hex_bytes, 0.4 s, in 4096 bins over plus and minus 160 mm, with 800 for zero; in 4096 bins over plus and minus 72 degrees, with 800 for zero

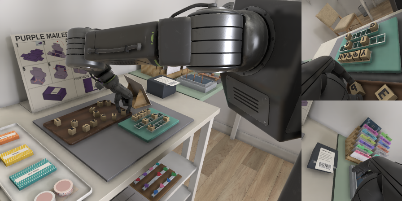R 252 224 964, 0 100 0, -37 0 93, 81, tips 13 -10 103, 18 89 104, 3 90 105, -11 90 102, -24 88 86. L -72 440 805, 0 100 0, -100 0 -8, 9, tips 12 -24 105, 13 -54 106, 5 -37 62, -8 -33 56, -18 -33 50. Base. Camera 1275, 4 43 90, 100 -9 0

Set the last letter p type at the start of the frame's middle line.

8008008008008008000008008008008008008008008008008008008008008008008017F57C3800800800FFF81A7777CB81A87E7CB8018017D78048017E47FC8007E4800800800
